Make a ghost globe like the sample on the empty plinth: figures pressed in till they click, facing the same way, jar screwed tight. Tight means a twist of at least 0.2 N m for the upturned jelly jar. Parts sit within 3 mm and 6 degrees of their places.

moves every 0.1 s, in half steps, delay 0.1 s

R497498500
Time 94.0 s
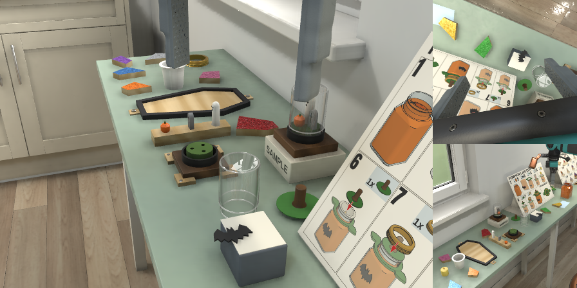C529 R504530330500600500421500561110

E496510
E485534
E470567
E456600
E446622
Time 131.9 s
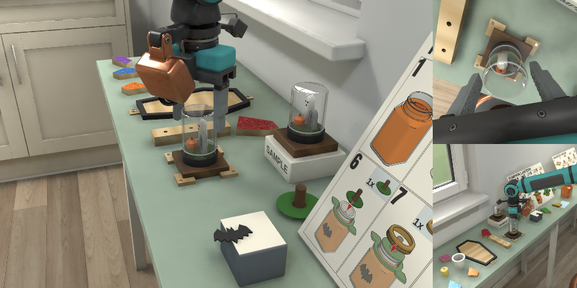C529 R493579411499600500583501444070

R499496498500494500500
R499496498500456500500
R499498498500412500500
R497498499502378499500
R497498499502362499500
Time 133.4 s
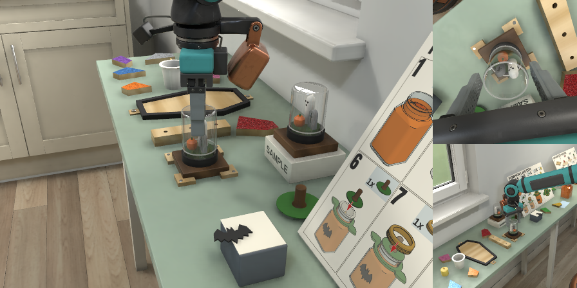C529 R493579411499600500490500599070

R498496498502354498500
R498496499501356498500
R498498499500356500500
R500498500500356500500
R500498500500354500500
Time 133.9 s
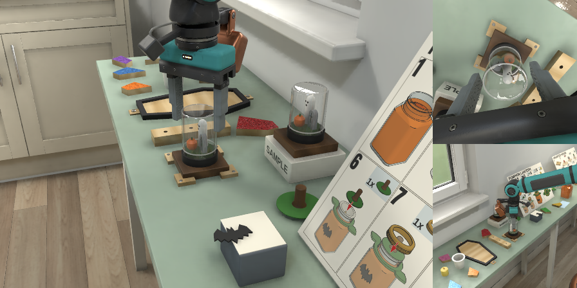C529 R492579410500600500410500544070

R499498498500354500500
R498498498500354500500
R498498498500362500500
R498498500500400500500
R498496499500444500500
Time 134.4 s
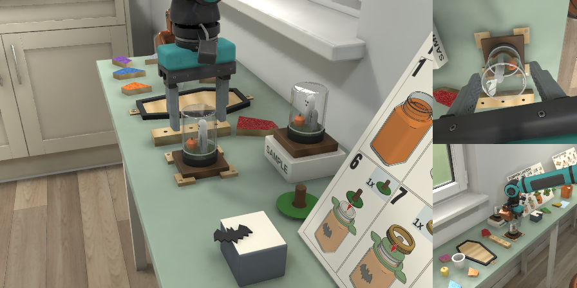C529 R493579410500600500414500449070

hold
R498498499500494500460
R498498499500498500460
R498498499500500500460
R497498497500500500490
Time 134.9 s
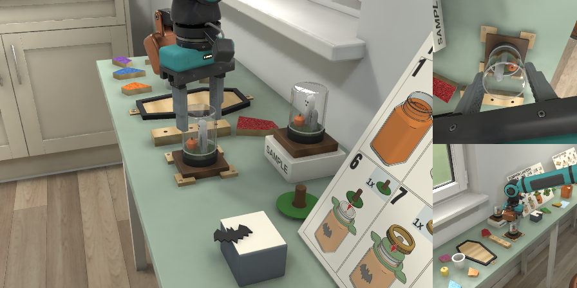C529 R493579411500600500423500436057

R497498497500508500490
R497498497500542500490
R497498497500582500500
R497498498500614500500
R497498498500630500500
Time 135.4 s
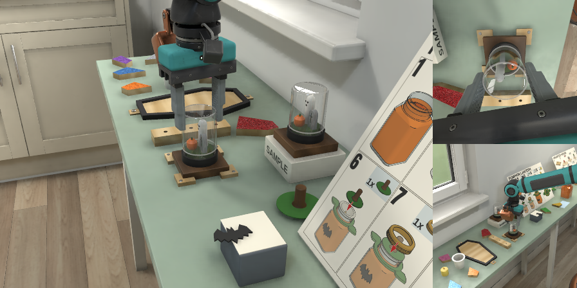C529 R493579411500600500410500457057

R497498497500636500500
R496498497500636500500
R496498498500636500500
R498498498500636500500
R497498497501638502500
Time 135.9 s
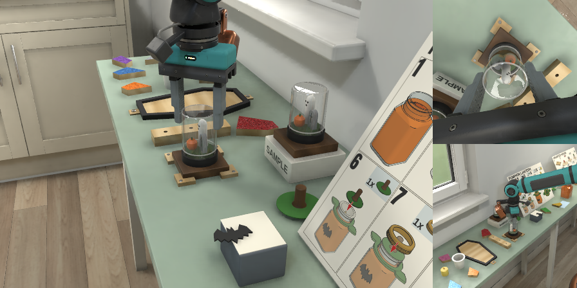C529 R493579411500600500411500546057

R498498497501638502500
R497498497501638501500
R497498498502638501500
R499498497500636500500
R499498498500636500500
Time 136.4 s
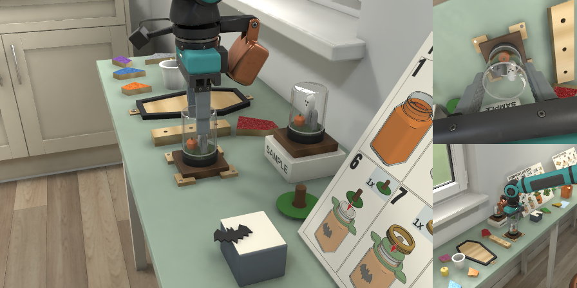C529 R493579411500600500485500599057

R498498496500636500500
R498498496500638500500
R499498496500638500500
R498498496500638500500
R499498496500638500500
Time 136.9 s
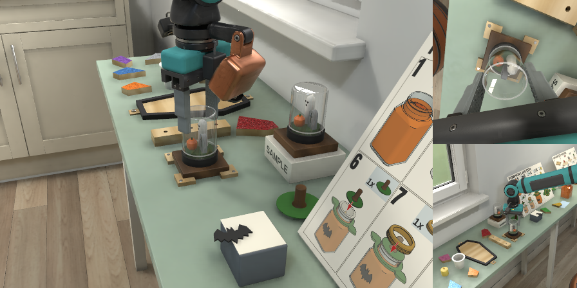C529 R493579411500600500570500571057

R498498496500636500500
R498498495500628500500
R497498495500618500500
R497498495500600500500
R498498494500582500500
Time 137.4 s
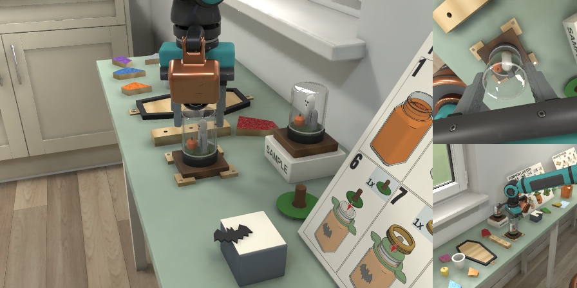C529 R493579411500600500600500491057

R497498494500560500500
R497498495500542500500
R496498495500526500500
hold
hold
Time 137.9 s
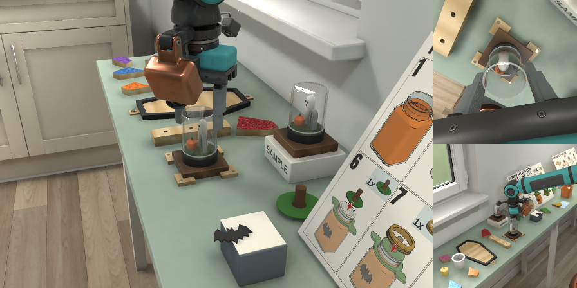C529 R493579411500600500591500458057

hold
hold
R499498498500502500500
R500496500500500500521
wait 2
R500498500
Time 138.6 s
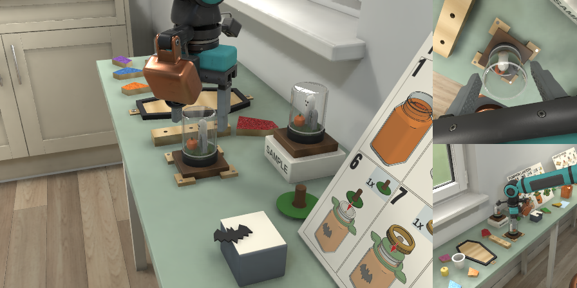C529 R493579411500600500591500458078

R500494500
R499472498
R497444499
R496414497
R496396495
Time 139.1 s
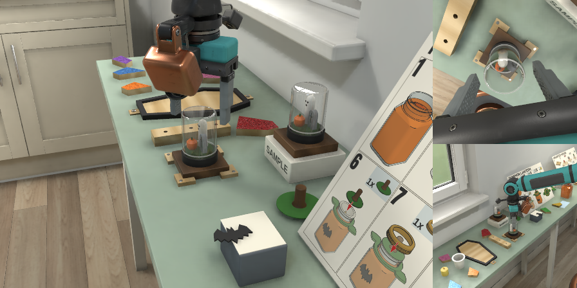C529 R493575411500600500590500457078

R496398495
R496412495
R496442497
hold
R499486498
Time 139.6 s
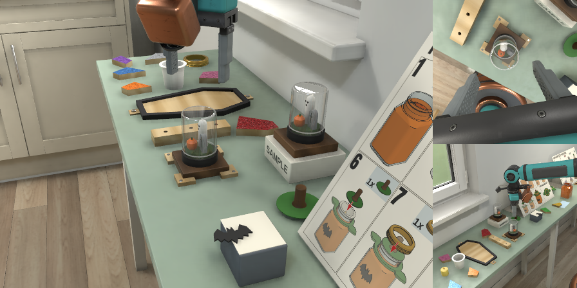C529 R493558411500600500590500457078

hold
hold
hold
R497498499
hold
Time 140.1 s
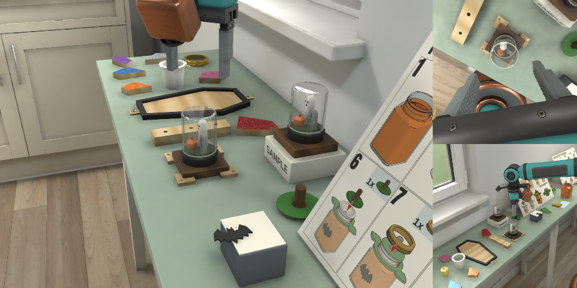C529 R493557410500600500590500457078

hold
hold
hold
hold
hold
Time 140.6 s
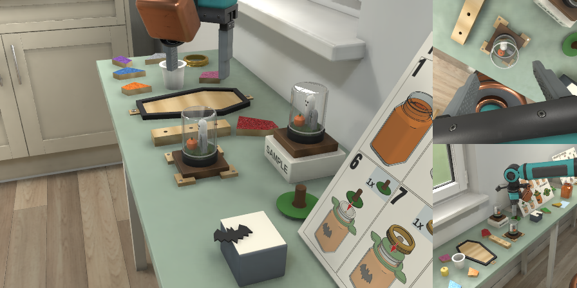C529 R493557410500600500590500457078

done
